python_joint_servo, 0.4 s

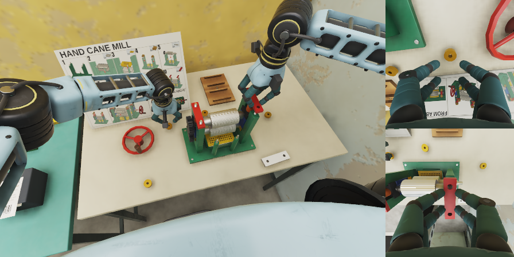R joints 85 71 -84 121 -92 91 -40, 409 -272 233, 1 0 -100, 0 -100 0, 16, tips 19 -15 131, 19 17 131, -19 16 130, -19 -16 130. L joints 82 3 -116 66 -96 58 151, 527 -13 52, 17 -2 -99, 14 99 0, 35, tips 18 25 131, 19 -26 131, -19 -25 131, -19 26 131. Torso joints 766. Base. Camera 119 -17 649, 48 -11 -87, -23 -97 0
right.servo_j([1.483, 1.236, -1.471, 2.113, -1.600, 1.591, -0.700])
right.gripper.move(0.016)
right.move_thumb(0.019, -0.015, 0.131)
right.move_index(0.019, 0.017, 0.131)
right.move_middle(-0.019, 0.016, 0.130)
right.move_ring(-0.019, -0.016, 0.130)
left.servo_j([1.439, 0.048, -2.021, 1.145, -1.673, 1.011, 2.628])
left.gripper.move(0.035)
left.move_thumb(0.018, 0.025, 0.131)
left.move_index(0.019, -0.026, 0.131)
left.move_middle(-0.019, -0.025, 0.131)
left.move_ring(-0.019, 0.026, 0.131)
torso.move(0.766)
base.move(0.000, 0.000, 0.000)

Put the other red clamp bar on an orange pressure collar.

right.servo_j([1.438, 1.233, -1.497, 2.110, -1.648, 1.540, -0.699])
right.gripper.move(0.001)
right.move_thumb(0.019, -0.001, 0.125)
right.move_index(0.019, -0.007, 0.120)
right.move_middle(-0.019, -0.005, 0.121)
right.move_ring(-0.019, 0.004, 0.121)
left.gripper.move(0.034)
left.move_thumb(0.018, 0.025, 0.130)
left.move_middle(-0.019, -0.026, 0.131)
